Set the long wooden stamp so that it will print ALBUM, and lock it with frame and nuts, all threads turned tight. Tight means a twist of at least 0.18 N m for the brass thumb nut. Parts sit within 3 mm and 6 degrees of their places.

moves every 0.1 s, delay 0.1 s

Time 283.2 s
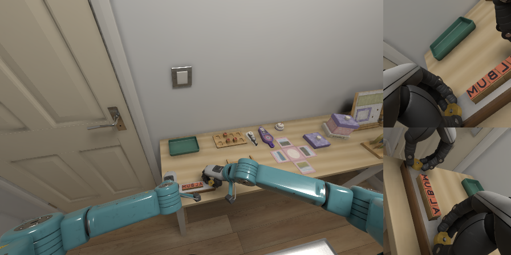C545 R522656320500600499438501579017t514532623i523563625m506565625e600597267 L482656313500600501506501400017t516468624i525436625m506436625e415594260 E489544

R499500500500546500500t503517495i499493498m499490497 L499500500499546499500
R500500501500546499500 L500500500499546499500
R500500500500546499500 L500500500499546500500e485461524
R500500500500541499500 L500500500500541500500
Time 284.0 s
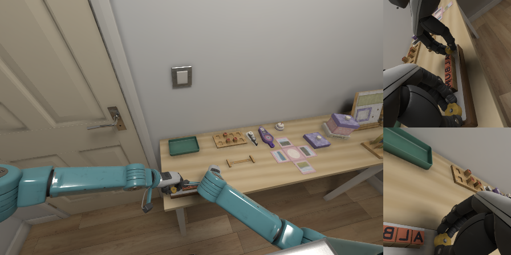C545 R522655320499600500540500592017t512531624i523561624m506565625e572612254 L482655313501600501415501448018t517468624i524435625m506435625e405570274 E489544

R501498500500476500500t501499500i500503501m500502500e529491507 L501499499499475501500t500502500i500499500m500498500e496528480
R501499499500465500500t501499500i500503500m500502500 L500499501500465500500t500502500i500498500m500498500
R500500499500458500500t500497500i500504500m500504500 L500499502501458500500t500504500i500497500m500496500
R500500500500455500500t501494500i500506500 L500500501501454500500t499506500i500496500e519537479
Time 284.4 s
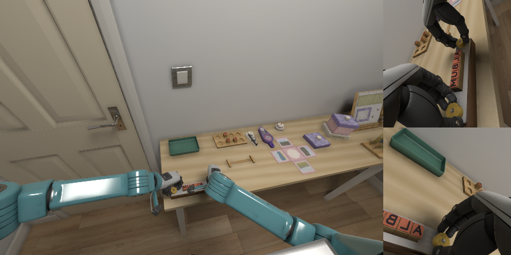C545 R522655320500600500501500600022t513529624i523565625m506568626e587607258 L482655313500600500442500419023t516471624i525433625m506433625e405584265 E489544

R501500500499454500500t501493500 L501500501501453500500i499497500m500497500
R501500499499453501500t502496501 L502500501500453500500
R500500499499453501500m501501500 L502500500500453500500e541524495
R501500500499454501500t501500500 L502500500500454501500
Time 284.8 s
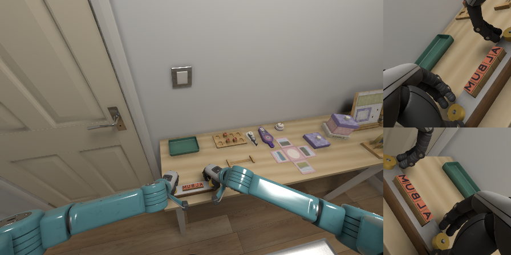C545 R522655320500600500438500579033t515522624i523570625m506570626e602594269 L482655313501600500508500400032t516476624i524429625m506430625e419597260 E489544

R501501501499455501500t500502500i500501501m500499500 L501501501500455501500i500499500
R502501501500459501500t500508500i500496501m500493500 L501502500500458501500t500495500i500505500m500506500e545510499
R501500502500463501500t500511500i500490500m500489500 L501502499500461501500t500489500i500510500m500511500
R500500501499471500500t500504499i500498499m500497499 L501501499500471501500i500511500
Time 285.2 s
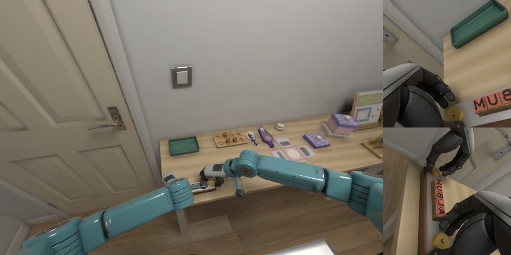C545 R523656320500600500404500527027t515526625i523569626m506567626e603582282 L482655314500600500566500425028t515475624i524431625m506432625e437601259 E489544

R500500501499482500500t501510497i500495498m500496498 L501501500500482501500t501500500i500498500m500498500e518498505
R500500500500491500500t501516495i499495498m500494497 L501501500500491500500t501495498i499498499m500499498
R499500500t501518494i499492498m500491496 Lt502488495i499501498m500503496
Lt502484495i499505498m500506497
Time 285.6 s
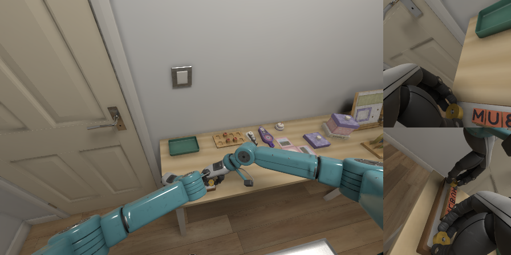C545 R523656320500600500400500503018t517531624i523564624m507564625e601581285 L482655313500600500583500444021t515471624i523434625m506435625e442601260 E489544

Rt499517494i499492498m499490496 Lt501487497i499507499m500507498
Rt499516495 Lt501492498i499505499m500506499
hold
R500500500500502500500t499521493i499491497m500489496 L500500500500503500500t501488496i499506498m500508497
